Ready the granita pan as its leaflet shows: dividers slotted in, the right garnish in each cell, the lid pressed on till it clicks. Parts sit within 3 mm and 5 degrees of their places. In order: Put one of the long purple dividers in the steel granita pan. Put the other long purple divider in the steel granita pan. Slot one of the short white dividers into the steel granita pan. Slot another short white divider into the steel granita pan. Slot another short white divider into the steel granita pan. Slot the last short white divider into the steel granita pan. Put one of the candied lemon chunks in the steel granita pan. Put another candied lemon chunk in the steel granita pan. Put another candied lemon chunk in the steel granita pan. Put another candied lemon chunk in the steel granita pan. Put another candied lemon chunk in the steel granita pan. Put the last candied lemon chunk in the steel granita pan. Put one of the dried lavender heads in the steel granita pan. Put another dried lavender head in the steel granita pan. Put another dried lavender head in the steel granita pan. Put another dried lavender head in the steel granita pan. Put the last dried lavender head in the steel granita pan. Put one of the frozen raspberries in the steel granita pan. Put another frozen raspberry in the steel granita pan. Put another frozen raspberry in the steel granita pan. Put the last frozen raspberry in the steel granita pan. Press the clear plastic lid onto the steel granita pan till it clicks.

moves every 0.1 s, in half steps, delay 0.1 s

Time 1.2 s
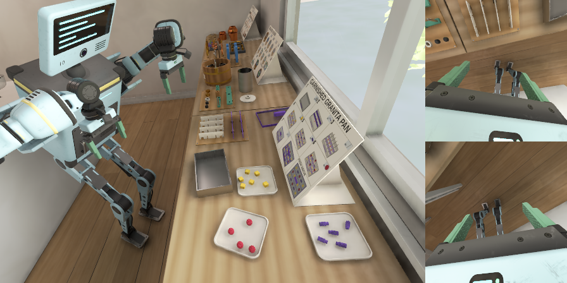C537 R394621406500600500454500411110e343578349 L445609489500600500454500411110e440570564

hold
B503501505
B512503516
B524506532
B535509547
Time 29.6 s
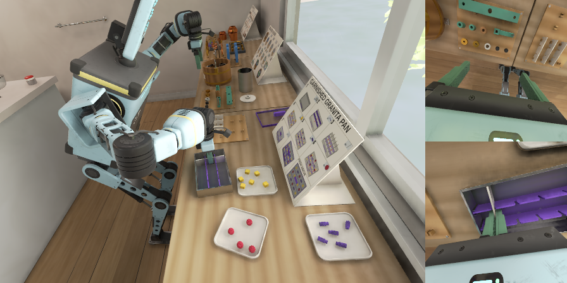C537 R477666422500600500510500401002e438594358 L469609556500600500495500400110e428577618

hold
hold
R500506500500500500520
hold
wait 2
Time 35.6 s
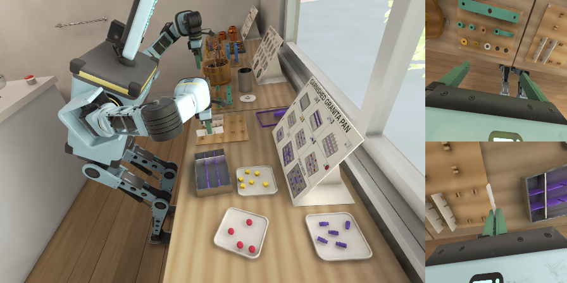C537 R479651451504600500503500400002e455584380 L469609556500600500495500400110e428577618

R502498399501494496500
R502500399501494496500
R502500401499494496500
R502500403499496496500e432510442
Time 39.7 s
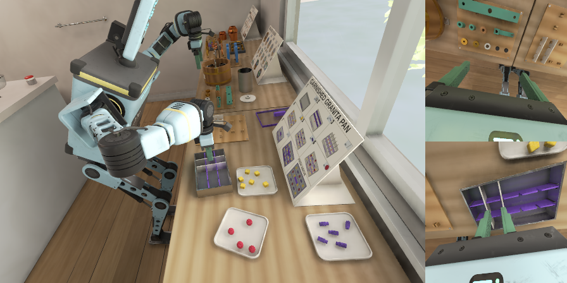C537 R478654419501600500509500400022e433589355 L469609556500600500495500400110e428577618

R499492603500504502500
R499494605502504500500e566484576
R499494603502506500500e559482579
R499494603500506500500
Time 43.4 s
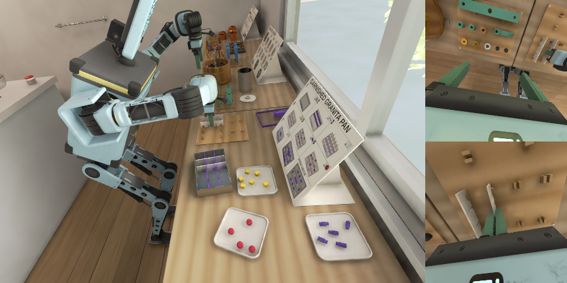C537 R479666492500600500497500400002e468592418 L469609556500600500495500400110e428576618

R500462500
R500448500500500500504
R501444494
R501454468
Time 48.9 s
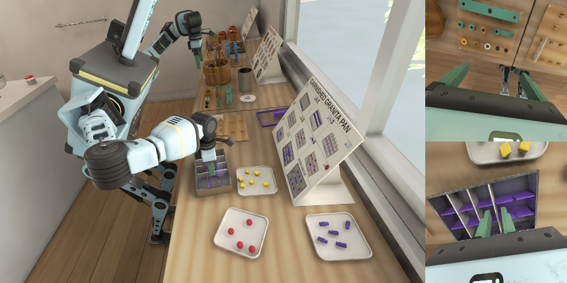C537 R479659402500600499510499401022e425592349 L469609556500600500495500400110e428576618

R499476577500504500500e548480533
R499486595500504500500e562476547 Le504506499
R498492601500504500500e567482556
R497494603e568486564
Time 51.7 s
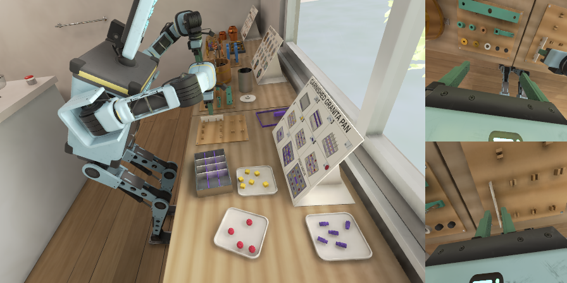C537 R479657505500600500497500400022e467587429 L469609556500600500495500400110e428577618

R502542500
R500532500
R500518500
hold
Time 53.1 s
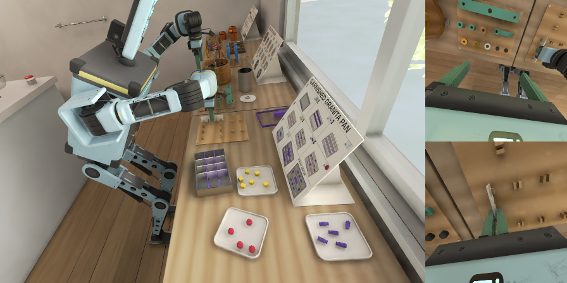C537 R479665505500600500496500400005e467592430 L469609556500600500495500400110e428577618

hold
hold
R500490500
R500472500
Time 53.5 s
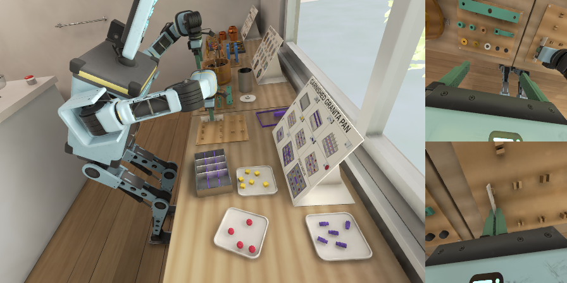C537 R479665505500600500496500400002e467592430 L469609556500600500495500400110e428577618

R500454500500500500504
R500444500
R501448482
R501462452500498498500
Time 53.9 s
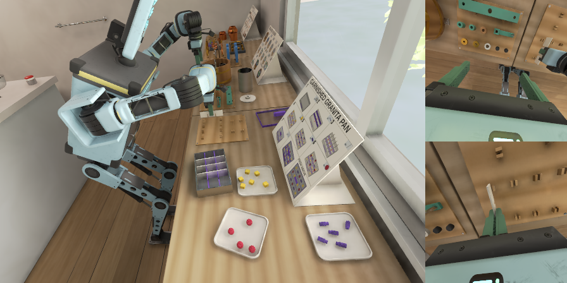C537 R479656505500600500496500400002e467588429 L469609556500600500495500400110e428577618

R503478426500496498500
R503490408e494484412
R502498401498498500500e489486408
R502500399498496498500e483488407
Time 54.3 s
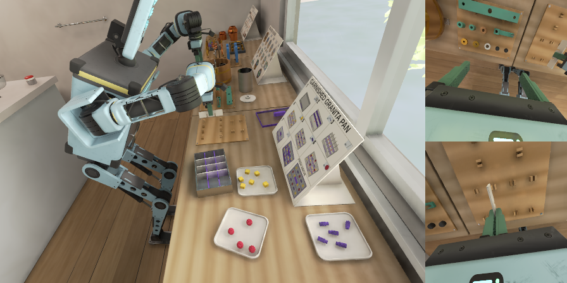C537 R480651490502600501498501400002e466583414 L469609556500600500495500400110e428577618

R505500398498496498500
R503500397500496498500
R502498399
R502498399498496498500
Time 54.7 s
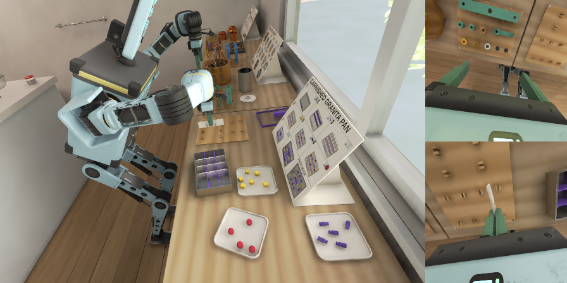C537 R480651467503600501501501400002e461582393 L469609556500600500495500400110e428577618

R504498400e455502417
R505500398498498498500e449500420
R504500400498496498500e443504419
R502500399e440510425
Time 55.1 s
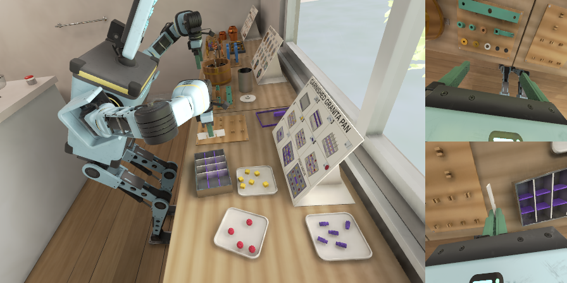C537 R480650445505600500504500400002e450583373 L469609556500600500495500400110e428577618

R502498399498496498500e435510430
R504498400
R504500400498496498500
R504498400
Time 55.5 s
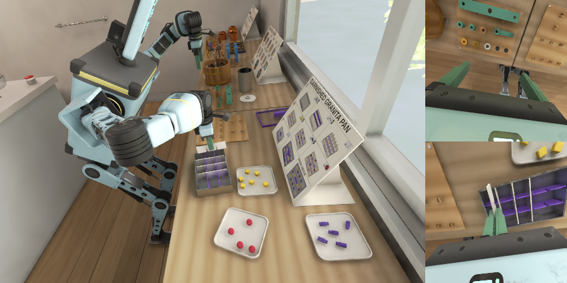C537 R481650422506600500507500400002e436586357 L469609556500600500495500400110e428577618

R504500402498498498500
R504502404500496498500e433512460
R503506420
R504514444498498498500
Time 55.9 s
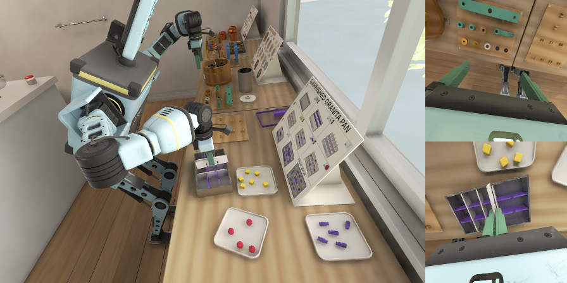C537 R481650400508600501509500400002e421590347 L469609556500600500495500400110e428577618

R502518470
R501508490
R500502498
hold
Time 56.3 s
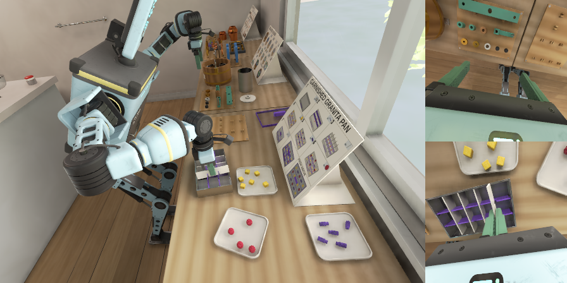C537 R481653392509600500510499401002e416592345 L469609556500600500495500400110e428577618

hold
R498508502500502502500
R496516501
R496518499
R496514499
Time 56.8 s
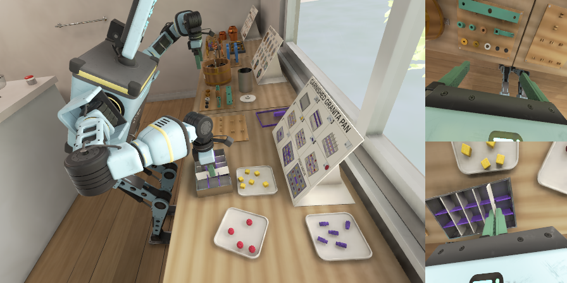C537 R481655392508600500510499400002e416592345 L469609556500600500495500400110e428577618

R496510499
R494506499
R496508499499500508500
R500514500497500518500
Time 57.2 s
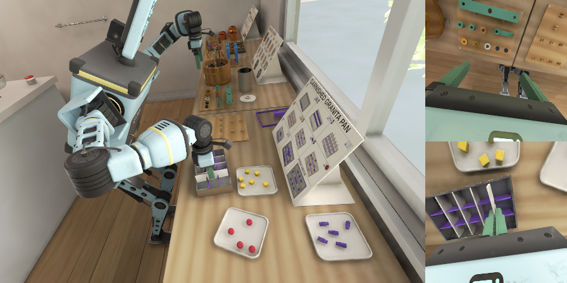C537 R480657392508600500510499400002e416593344 L469609556500600500495500400110e428577618

R500518500498500514500
R500518500
R500520500
R500524500
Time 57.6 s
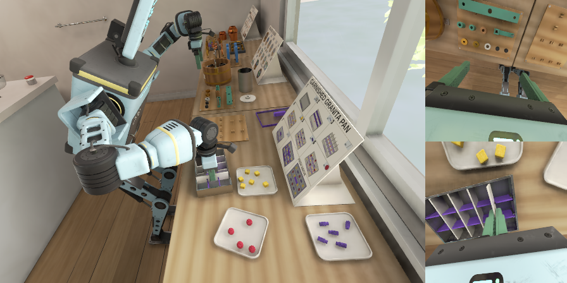C537 R480661392500600499510499400002e420594346 L469609556500600500495500400110e428577618

R500522500
R500518500
R500514500
R500512500
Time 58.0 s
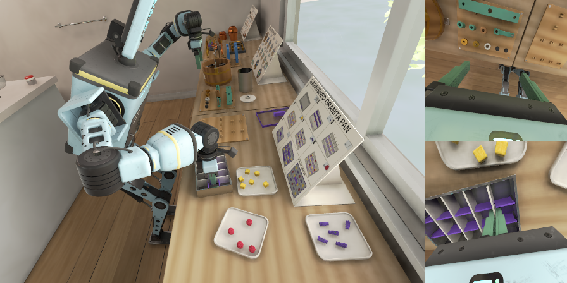C537 R480665392500600499510499400002e420595346 L469609556500600500495500400110e428577618

hold
hold
R500506500500500500520
hold
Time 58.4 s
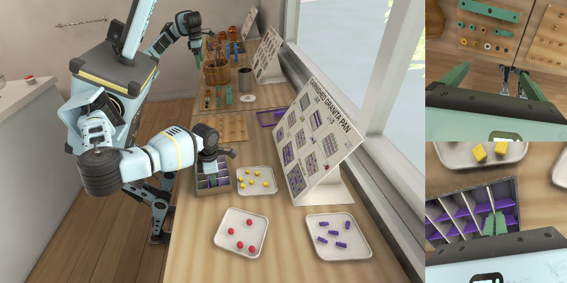C537 R480666392500600498510498400002e421595347 L469609556500600500495500400110e428577618

hold
hold
R500490500
R500474500
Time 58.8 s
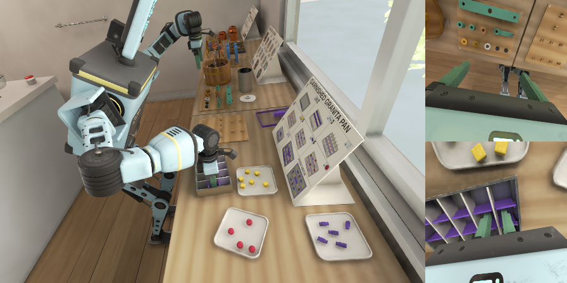C537 R480667392500600498510498400022e421595347 L469609556500600500495500400110e428577618

R500460500e496482499 Le500502500
R500452500
R510456503500506500500
R529468510502518500500
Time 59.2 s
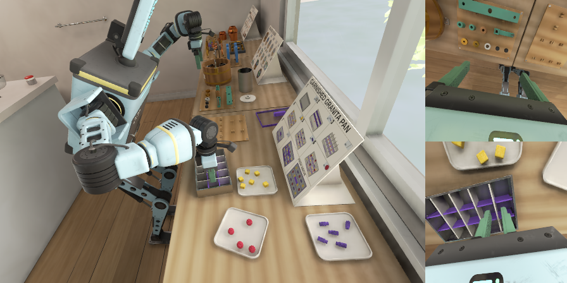C537 R480658392500600499509499400022e420592346 L469609556500600500495500400110e428577618

R546482517502526502503
R556492520500530502500
R557498522500532500500
R557500522500532498500e546488533
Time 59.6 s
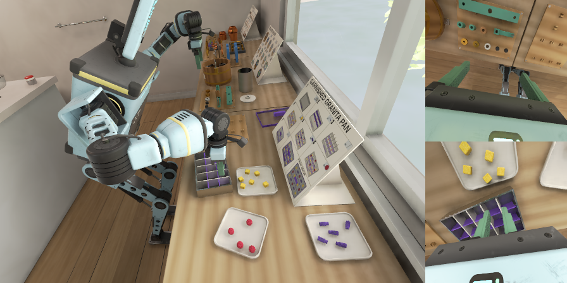C537 R491654396499600499489499401025e427590351 L469609556500600500495500400110e428577618

R558500520500532498500
R558500520500534500500
R558504520502534500500
R558504520502532498500
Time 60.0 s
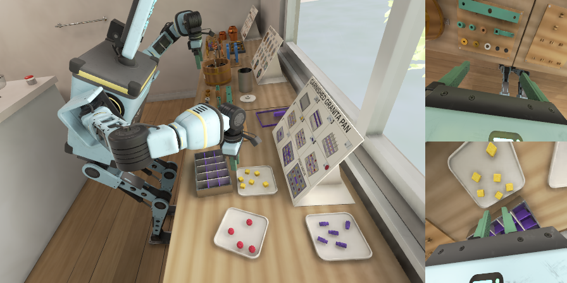C537 R503654400499600500464499407025e438589359 L469609556500600500495500400110e428577618

R548510519500526498500
R535516513500518500500
R519516507500510500500
hold
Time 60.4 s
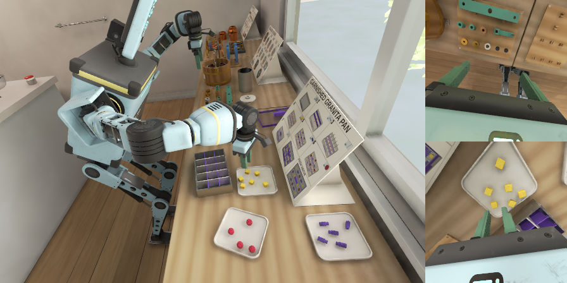C537 R513657404499600500448500414025e446590366 L469609556500600500495500400110e428577618

R500502500
hold
hold
R500506500500498500500
R498514502500494498500
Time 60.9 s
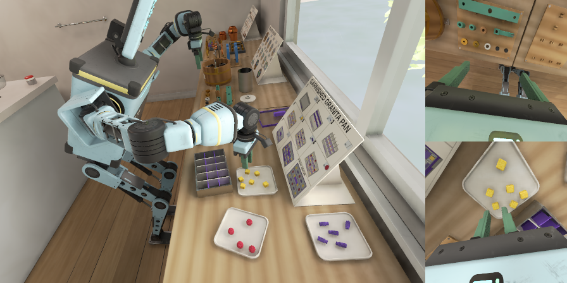C537 R513657404500600500448500415025e447590367 L469609556500600500495500400110e428577618

R498522502500492498500
R500526502500494500500
R500532500500496500500
R500536500
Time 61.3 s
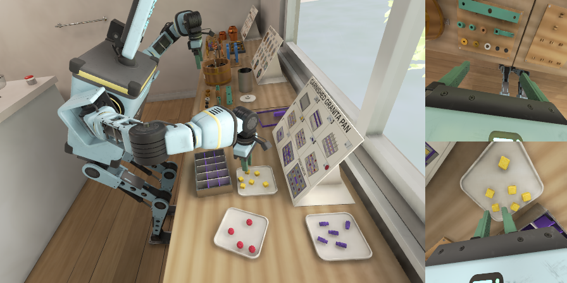C537 R513661404500600500452500412025e447593367 L469609556500600500495500400110e428577618

R500524500
hold
hold
R500500500500500500497
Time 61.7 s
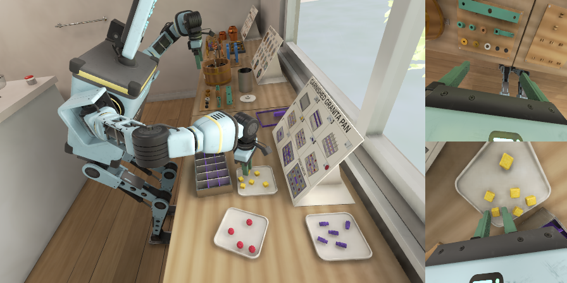C537 R513666404500600500452500412025e447595367 L469609556500600500495500400110e428577618

hold
R500500500500500500497
hold
R500500500500500500497
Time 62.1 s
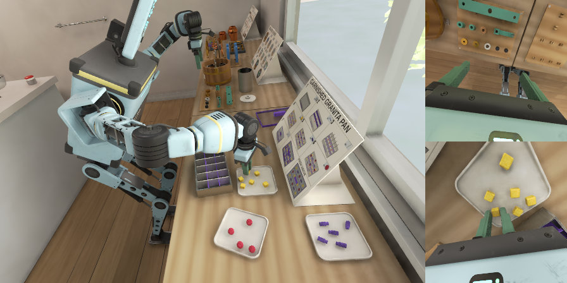C537 R513666404500600500452500412020e447595367 L469609556500600500495500400110e428577618

hold
R500500500500500500497
hold
R500496500500500500497
R500468500e498478500
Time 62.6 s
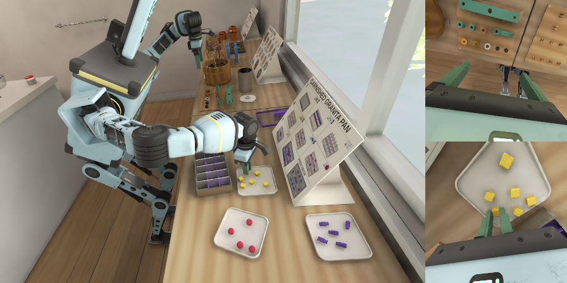C537 R513666404500600500452500412016e447595367 L469609556500600500495500400110e428577618

R498440502500502500500
R483434508498510502500
R463446517497522504500
R437468527497538508500
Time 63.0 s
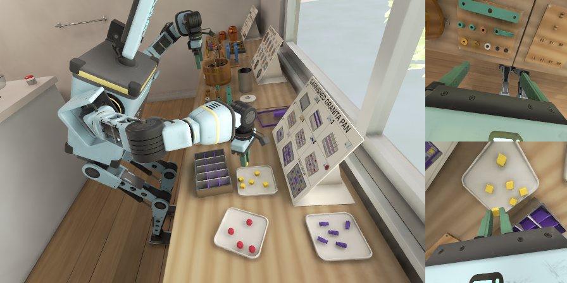C537 R510655406500600500447499415016e446589366 L469609556500600500495500400110e428577618

R416486538497550510500
R405498541497554510500e482486485
R405500543494556511500e485482490
R405500543494558511500
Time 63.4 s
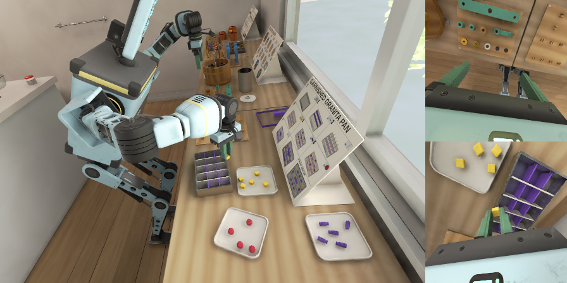C537 R492652414493600498420493440016e441585362 L469609556500600500495500400110e428577618

R405500545493558509500
R411502542493554509500
R422506537493546509500e501490504
R446514525495532507500
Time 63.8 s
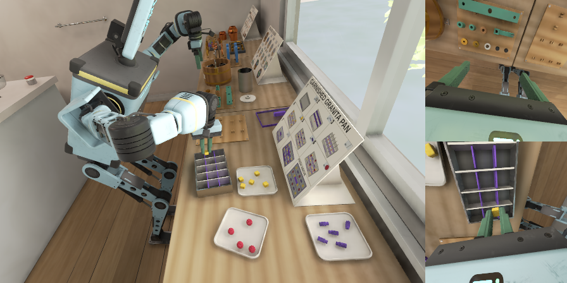C537 R473652424486599497404485478016e440583361 L469609556500600500495500400110e428577618

R468520514497518504500
R487514506498508502500
hold
R500502502
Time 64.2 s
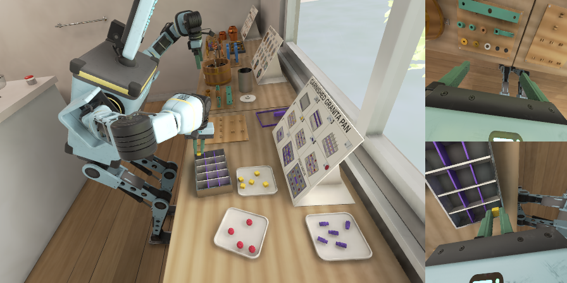C537 R466655426483598496402483491016e440583362 L469609556500600500495500400110e428577618

hold
R500502500502500500500
R500512500504500501500
R498524500
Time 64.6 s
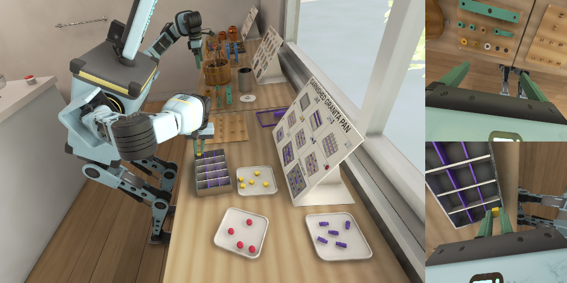C537 R466656427483598497402483491016e441583362 L469609556500600500495500400110e428577618

R498524500502500500500
R502516500
R504510501501500496500
R504506501501500494500
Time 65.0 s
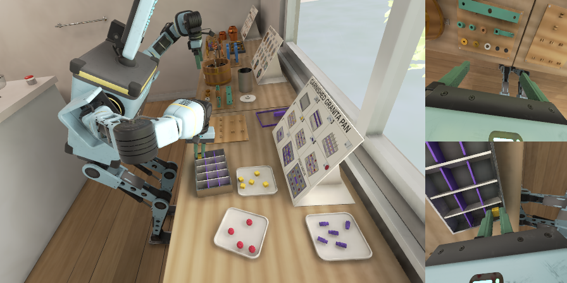C537 R467660427483599498402483490016e441586362 L469609556500600500495500400110e428577618

R502506498502500484500
R500508500504500474500
R500514500503500478500
R498516500502500488500
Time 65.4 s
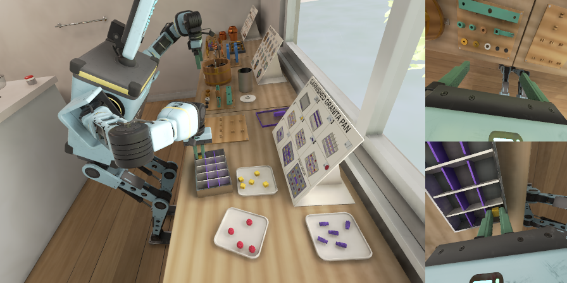C537 R467662426498600500401498490016e438587358 L469609556500600500495500400110e428577618

R498514500501500494500e498498500
R500510502e502494502
Re503500505
R500502500
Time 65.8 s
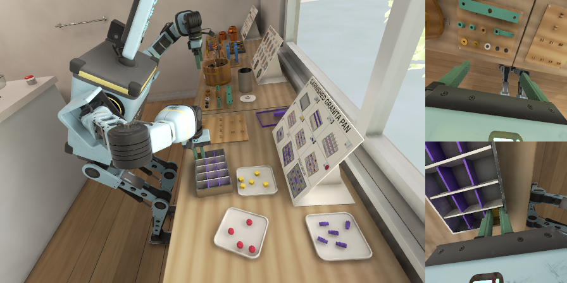C537 R467665427500600500400500490016e437587358 L469609556500600500495500400110e428577618

hold
hold
R500500500500500500503
hold
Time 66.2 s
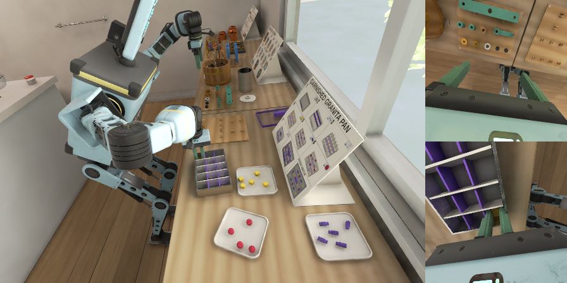C537 R467665427500600500400500490016e437587358 L469609556500600500495500400110e428577618

hold
hold
R498500500500500500497
hold
R500500500500500500497
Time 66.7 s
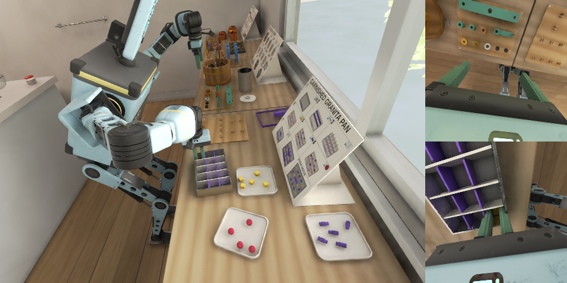C537 R467665427500600500400500490015e437587358 L469609556500600500495500400110e428577618

hold
hold
hold
R500468500
